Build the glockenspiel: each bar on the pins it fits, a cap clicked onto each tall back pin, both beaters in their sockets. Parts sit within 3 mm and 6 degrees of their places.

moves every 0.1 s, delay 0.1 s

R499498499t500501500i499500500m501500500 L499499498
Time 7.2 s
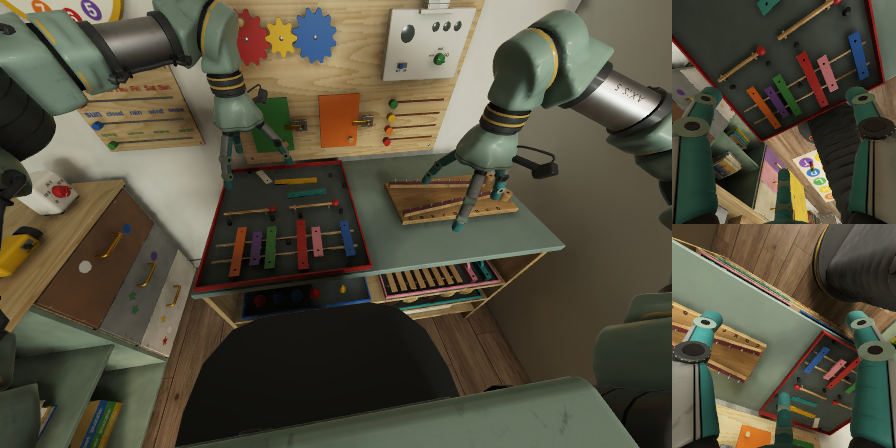C548 R561579340500600500401500486142t500418647i571541647m429541647e617542304 L448574364500600500599500514142t500582647i571459647m429459647e408520306 E492548

R499497499t500509500i492496500m508496500
R499494499t500512500i490494500m510494500
R499493498t500511500i491494500m509494500
Rt500508499i491495499m509495499
Rt500506500i491495500m509495500
Rt500505500i491495500m509495500
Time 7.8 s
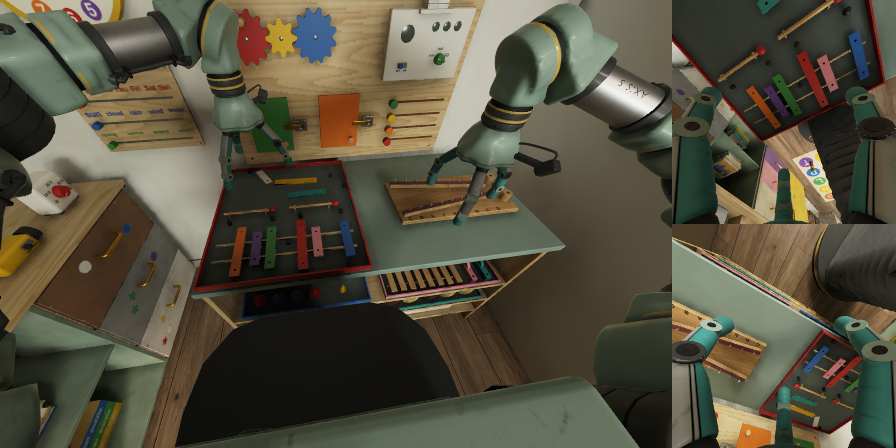C548 R561577340500600500401500486118t500433647i558533647m442533647e617541304 L448574364500600500599500514142t500582647i571459647m429459647e408520306 E492548

Rt500506500i490494500m510494500
Rt500507500i490494500m510494500
Rt500508500i490494500m510494500
Rt500508500i490494500m510494500
R499498498t500508500i490494500m510494500
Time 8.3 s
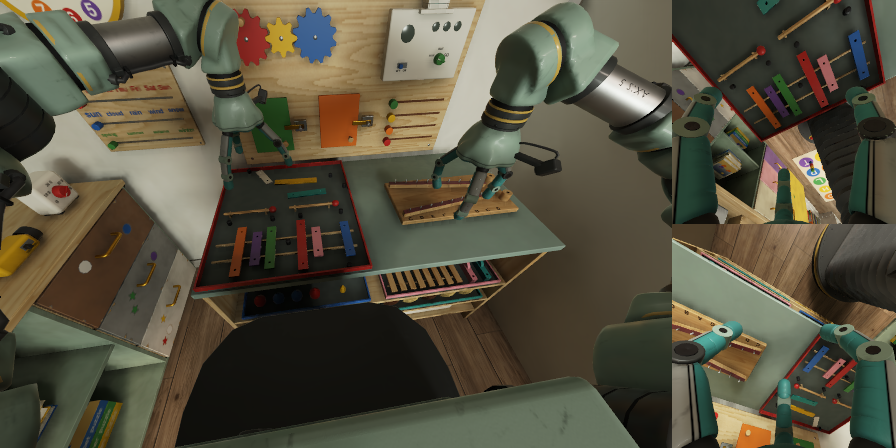C548 R561577340500600500401500486090t500442647i544525647m456525647e617541304 L448574364500600500599500514142t500582647i571459647m429459647e408520306 E492548

R499497498t500508500i490494500m510494500
Rt500508500i489494500m511494500
Rt500511500i489494500m511494500
Rt500512500i495497500m505497500
Rt500512500i495497500m505497500
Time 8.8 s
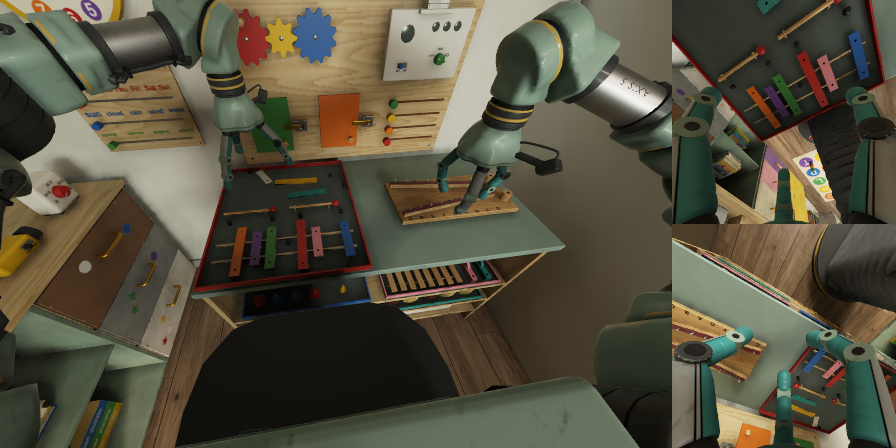C548 R561577340500600500401500486058t500456647i529517647m471517647e617541304 L448574364500600500599500514142t500582647i571459647m429459647e408520306 E492548

Rt500512500
Rt500502499i494496498m506496498
Rt500501500i499499500m501499500 B500499504
Rt500502499i498499499m502499499 B501497514
Rt500507499i495497499m505497499 B502494527
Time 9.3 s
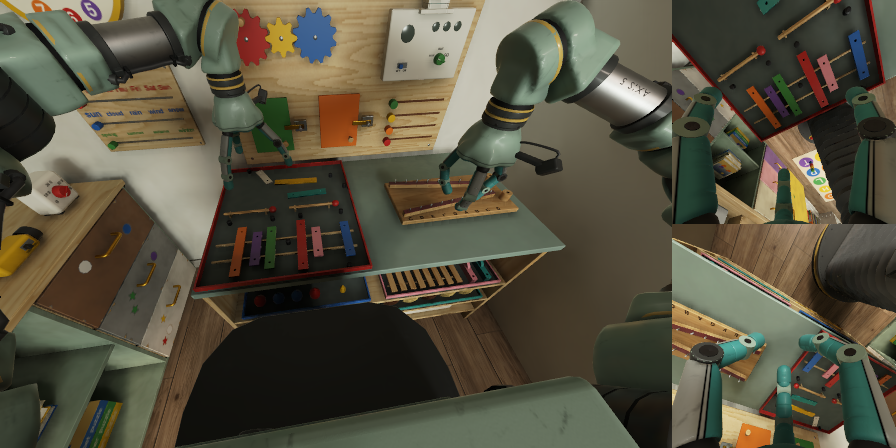C548 R561577340500600500401500486044t500466646i524514646m476514646e617541305 L448574364500600500599500514142t500582647i571459647m429459647e408520306 E492548

Rt500501500i501501500m499501500 B502492541
Rt500500501i501500500m499500500 B503489552
Rt500500501i504502501m496502501 B504487562
B505485570
R499499499 B505484577
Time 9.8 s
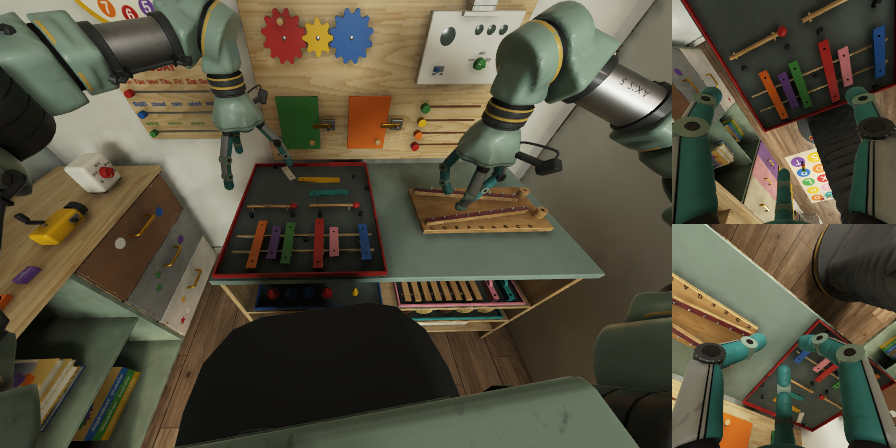C548 R561577340500600500401500486042t500469647i524514646m476514646e616541308 L448574364500600500599500514142t500582647i571459647m429459647e407520304 E492548

B505484581
B505483583
B506483582
B506484578
B505486572
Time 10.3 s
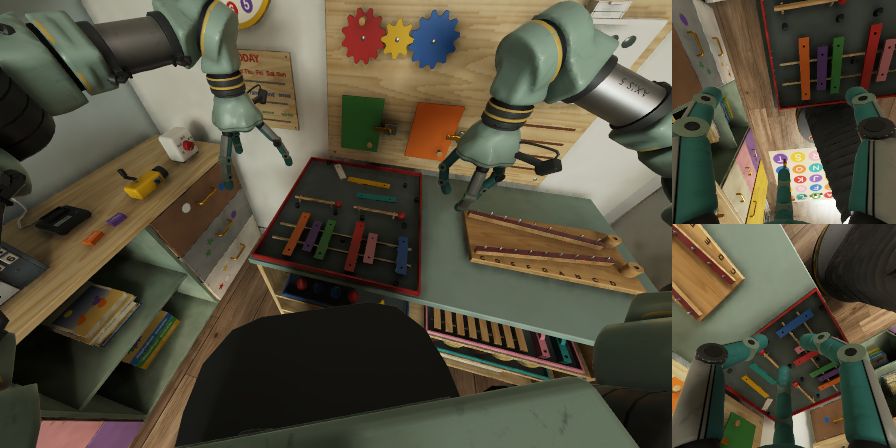C548 R561577340500600500401500486043t500470647i525514647m475514647e616541308 L448574364500600500599500514142t500582647i571459647m429459647e407520304 E492548

B504487565
B503488556
B503491544
B502494531
B501496518
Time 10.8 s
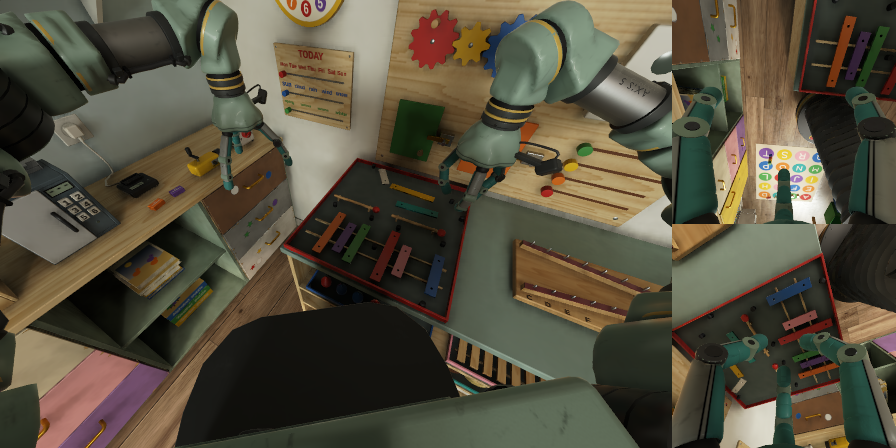C548 R561577340500600500401500486043t500470647i525514647m475514647e616541306 L448574364500600500599500514142t500582647i571459647m429459647e407520305 E492548

L499499499
hold
hold
hold
hold
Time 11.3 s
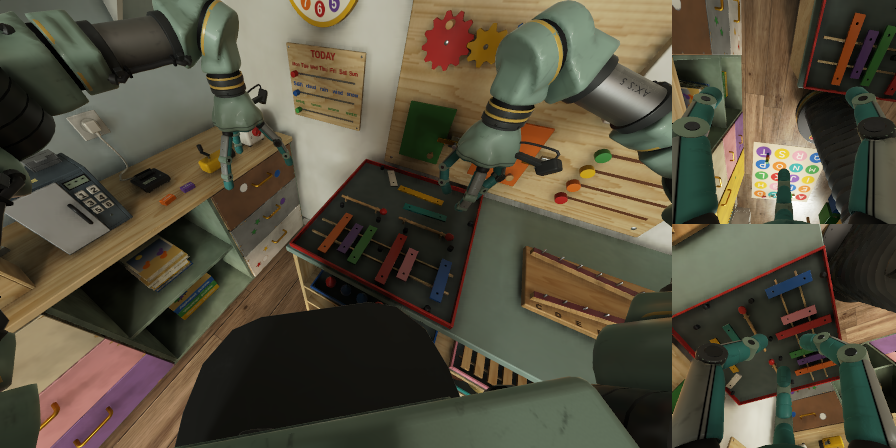C548 R561577340500600500401500486043t500470647i525514647m475514647e617541305 L448574364500600500599500514142t500582647i571459647m429459647e408520306 E492548

E494499
E475498
E444495
E409491
E378488
E356486
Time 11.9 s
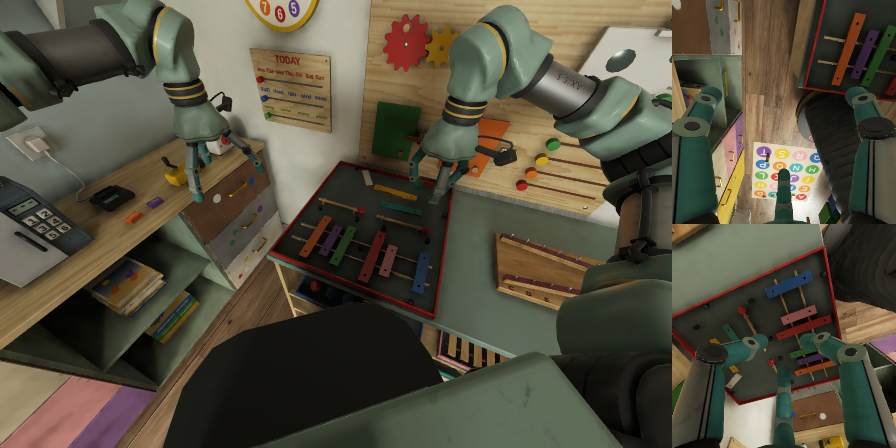C547 R534577351500600500407500463043t500470647i525514647m475514647e597541330 L419575349500600500593500537142t500582647i571459647m429459647e394521284 E479547

E346485
E349485
E365487
E393490
E429493
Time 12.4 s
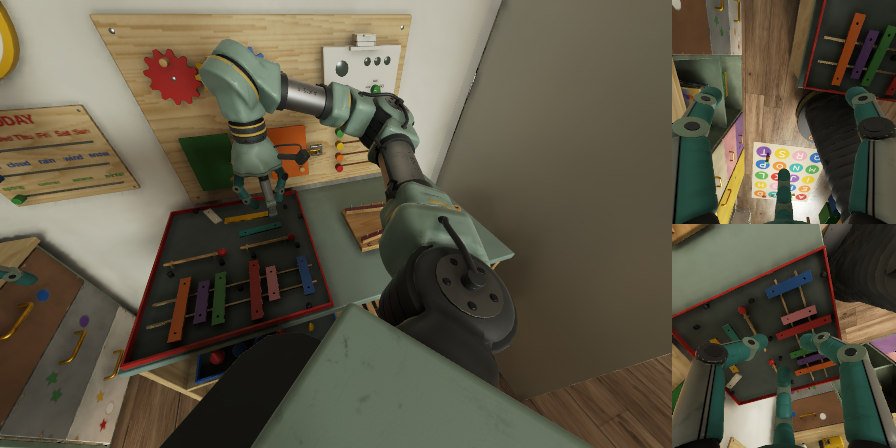C542 R444579344500600500456500410043t500470647i525514647m475514647e504543371 L360576265500600500544500590142t500582647i571459647m429459647e386522199 E436543

hold
hold
hold
hold
hold
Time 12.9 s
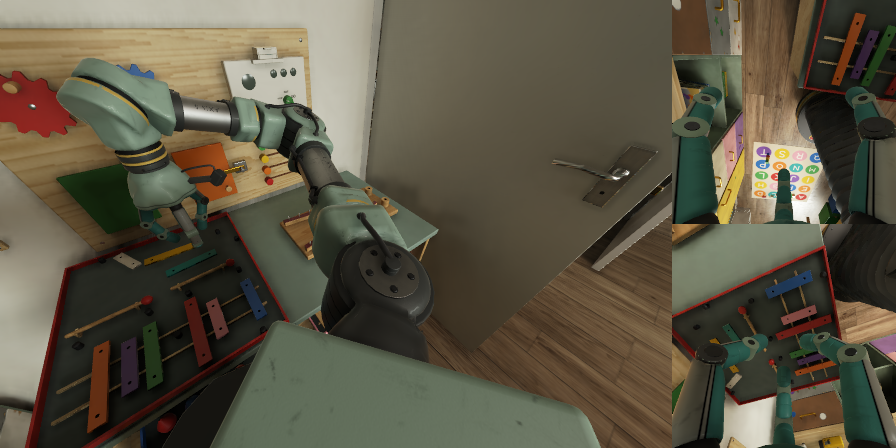C541 R424579332500600500474500403043t500470647i525514647m475514647e478543370 L356576239500600500526500597142t500582647i571459647m429459647e394522179 E425541

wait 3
R501499498500499500500
R501500497499498500500
R501501496497497500500
R502502494496496500500
R502503493495495500500e501505501
R502503491494494501500e502504501
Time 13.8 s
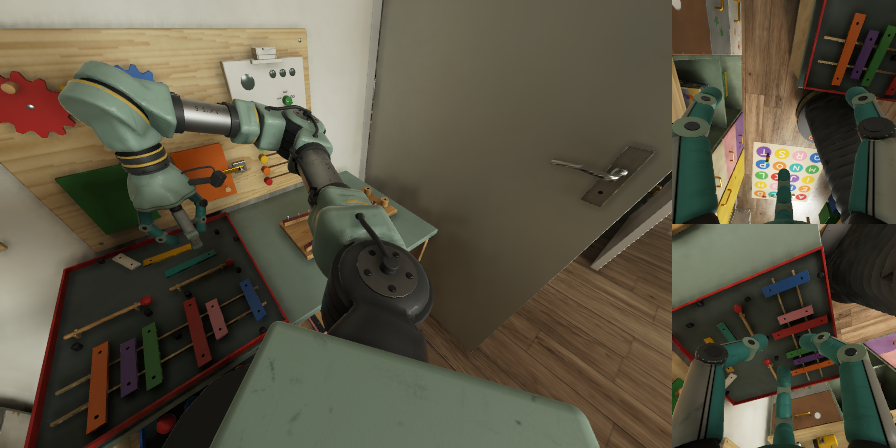C541 R424580331500600496478496403043t500470647i525514647m475514647e479545370 L356576239500600500526500597142t500582647i571459647m429459647e394523179 E425541

R502504490492493501500e505503502
R503505488491492501500
R503505486489491502500
R503505483488491502500e506509503
R503504481486491503500e505509502
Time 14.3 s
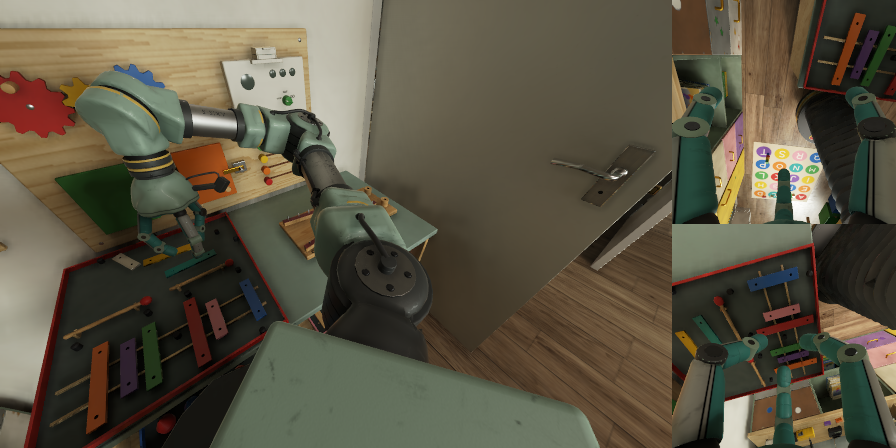C541 R425582325500599483489483402043t500470647i525514647m475514647e481547371 L356576239500600500526500597142t500582647i571459647m429459647e394522179 E425541

R503503479485490503500e507509503
R503501477483490504500e508509503
R503499474481490505500e509509503
R503497473479492506500e510511503
R503494471477493507500e511512503
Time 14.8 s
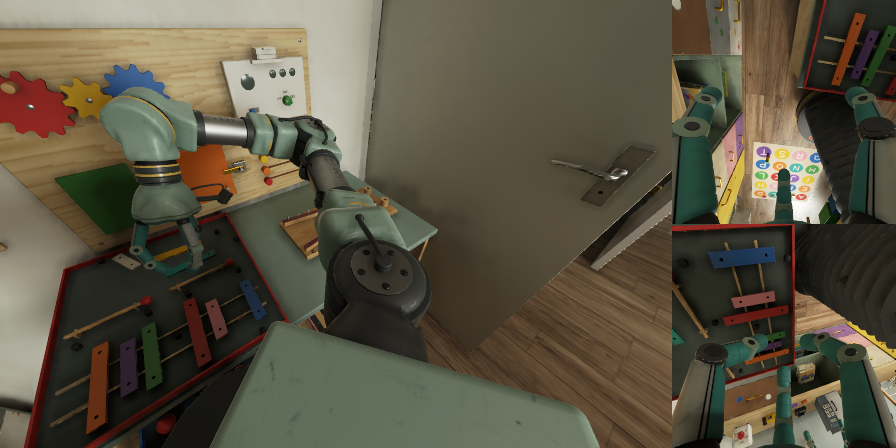C541 R426583316498591459504460409043t500470647i525514647m475514647e485550372 L356576238500600500526500597142t500582647i571459647m429459647e394522179 E425541

R502490470476494508500e512511503
R501486470475496508500e513510503
R500482471473498509500e514510503
R498477473472500509500e515511503
R496472475470502510500e517511503
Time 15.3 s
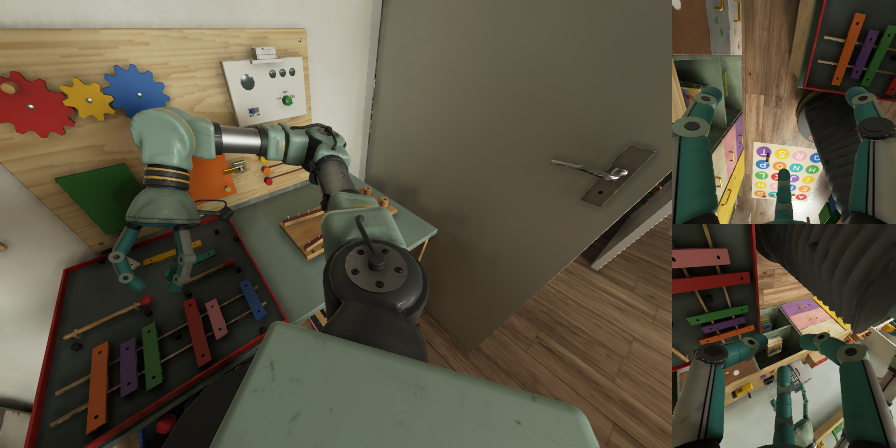C541 R425578303492571430515431429043t500470647i525514647m475514647e491555374 L356576239500600500526500597142t500582647i571459647m429459647e394523179 E425541

R493468479470505510500e515509502
R490464484469508509500e517509502
R486461490469512508500e518509502
R483459496469515508500e517508501
R479458504470518507500e520507502
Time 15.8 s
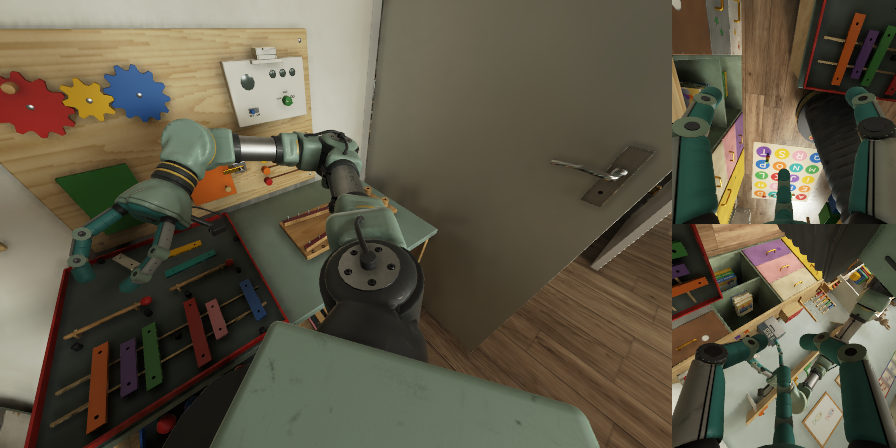C541 R420562297475533409519410462043t500470647i525514647m475514647e499558375 L356576239500600500526500597142t500582647i571459647m429459647e394523179 E425541

R476459512470521506500
R472461519471524504500
R469465526472526502500
R467470531474527500500
R466477535476528497500
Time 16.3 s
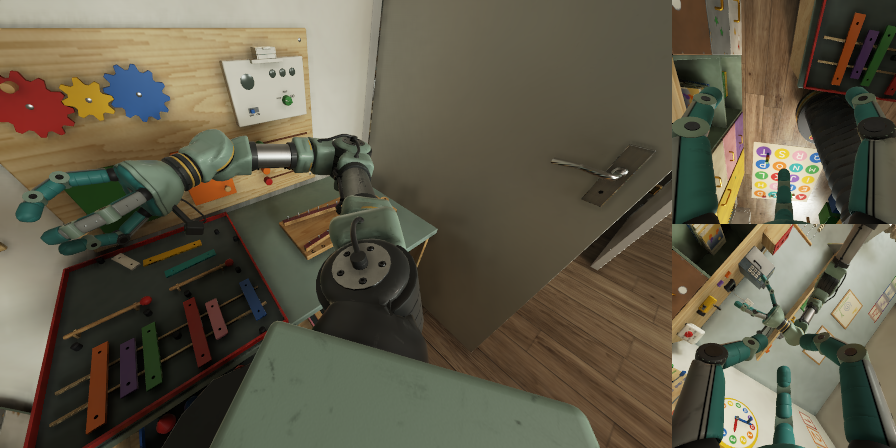C541 R408546305445495417517402494043t500470647i525514647m475514647e506560375 L356576238500600500526500597142t500582647i571459647m429459647e394522179 E425541

R465485536478529495500e506505500
R466494536480529492500e503503500
R467504534482528489500
R469514529485526486500
R472525524487523483500e490513499
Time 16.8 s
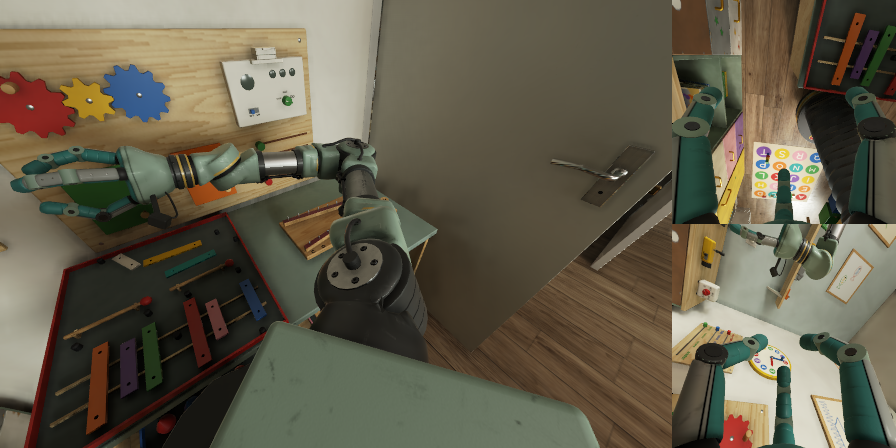C541 R393544320416484448508402517043t500470647i525514647m475514647e508562375 L356576238500600500526500597142t500582647i571459647m429459647e394523179 E425541

R476534518490521480500e488513499
R482542512493518477500e486514498
R488549506496516474500e485513498
R494555502498513472500e486514498
R501559498500510471500e485514497
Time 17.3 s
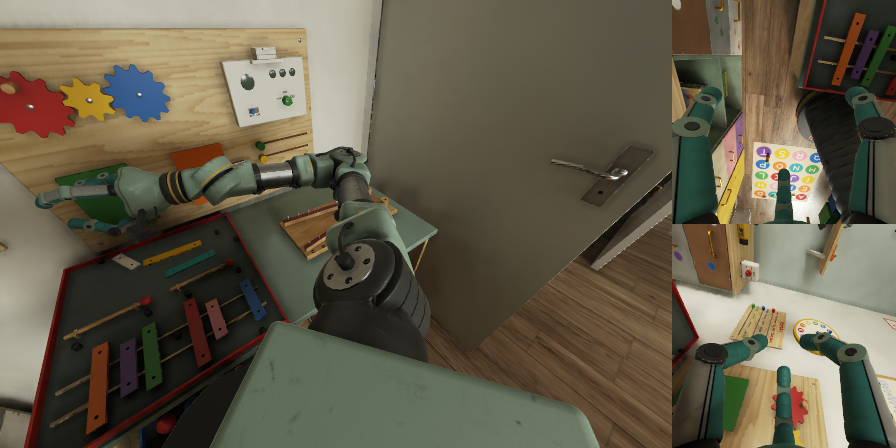C541 R384562327404509472483406528043t500470647i525514647m475514647e503568374 L356576238500600500526500597142t500582647i571459647m429459647e394523179 E425541

R508562496503507470500e487514497
R515561494505505470500e488513497
R521560493507502469500e488513497
R527557492508500470500e488513496
R531554492509497470500e489513496
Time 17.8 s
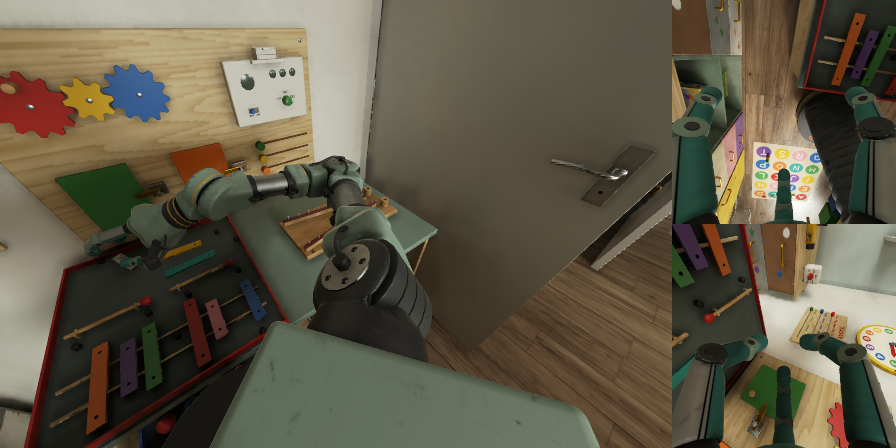C541 R390589325415549480447419524043t500470647i525514647m475514647e499573373 L356576238500600500526500597142t500582647i571459647m429459647e394522179 E425541

R535550493510495471500e490512496
R537545494511493472500e490512496
R539540495512492474500e491510497
R540535496512490475500e491510497
R540530497511488477500e492511496
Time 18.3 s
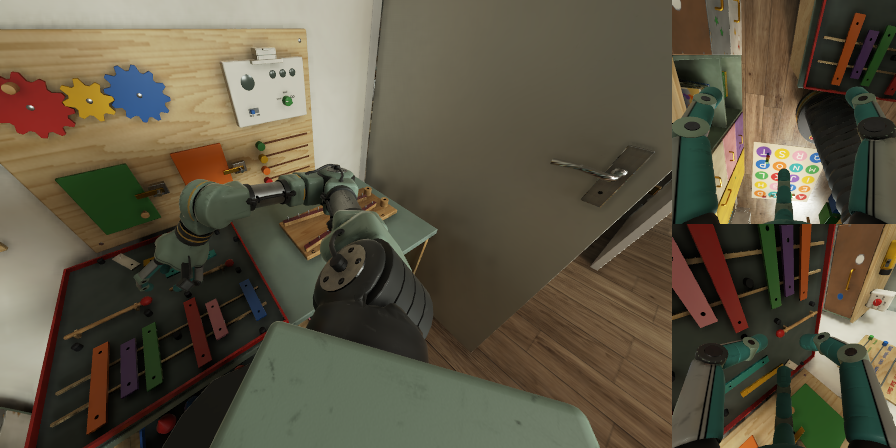C541 R406609323442580484418443507043t500470647i525514647m475514647e496577372 L356576239500600500526500597142t500582647i571459647m429459647e394523179 E425541

R539525498511487478500e491511496
R538521499511486480500e492511496
R536518500510485482500e492511495
R534514501509485483500e494510496
R531512501509485485500e493509496
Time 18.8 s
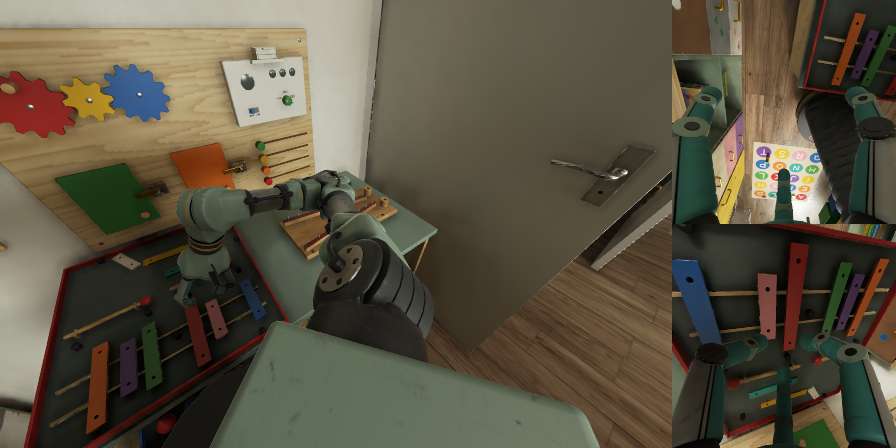C541 R422619324470595488407468483043t500470647i525514647m475514647e495581371 L356576239500600500526500597142t500582647i571459647m429459647e394523179 E425541

R528509501508485486500e493507497
R525508502508485488500e494508497
R523506503507485489500e495508497
R520504503506485491500e496508497
R518503503505486492500e496507497
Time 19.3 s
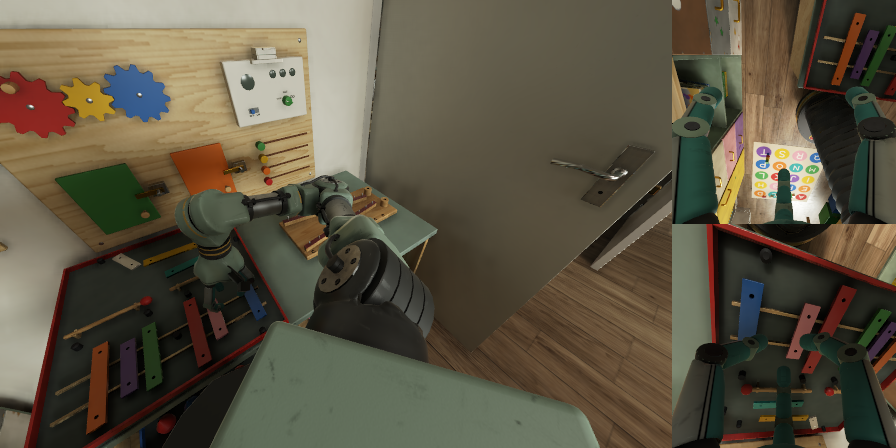C541 R433623325488599494409487460043t500470647i525514647m475514647e493584370 L356576239500600500526500597142t500582647i571459647m429459647e394523179 E425541

R515502503505488493500e496506497
R513501502504489494500e496505497
R511501502504490495500e497505498
R509500502503491496500e497504498
R507500501502493497500e497504498
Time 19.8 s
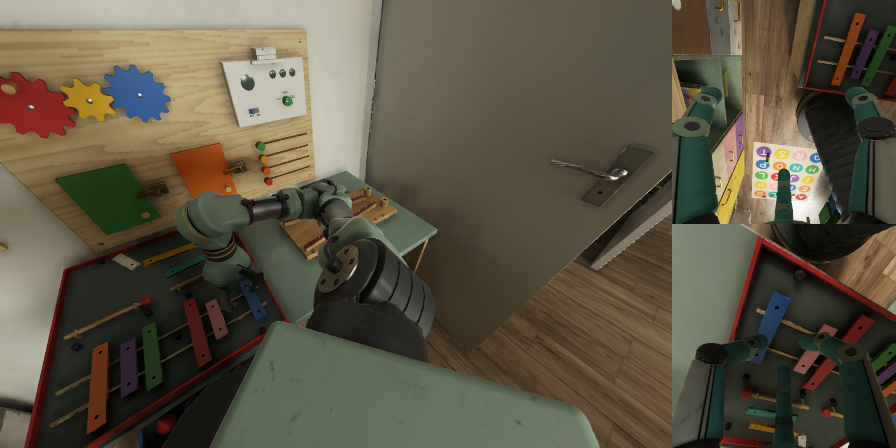C541 R438624326497600498416497446043t500470647i525514647m475514647e493586369 L356576239500600500526500597142t500582647i571459647m429459647e394523179 E425541

R505499501502494497500e497504499
R504499500501496498500
R503499500501497499500
hold
hold
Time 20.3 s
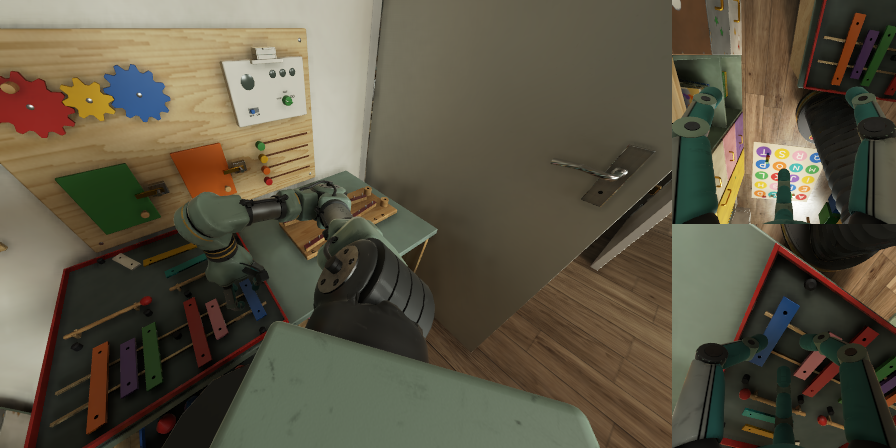C541 R440624327500600500420500441043t500470647i525514647m475514647e492586369 L356576239500600500526500597142t500582647i571459647m429459647e394523179 E425541

hold
R503512500
R504525501
R505536501
R504538501e514534486
R503530500e510529487
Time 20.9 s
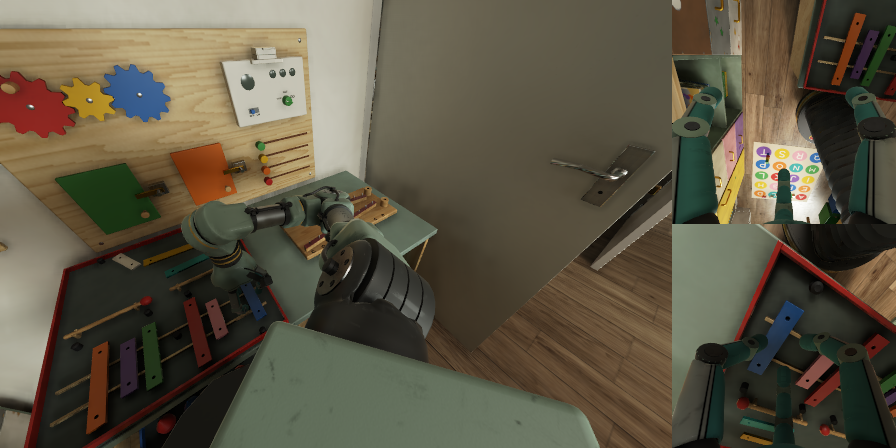C541 R441632328500600499420500440043t500470647i525514647m475514647e497593366 L356576239500600500526500597142t500582647i571459647m429459647e394522179 E425541

R502520499
R501509499
hold
hold
R501499499
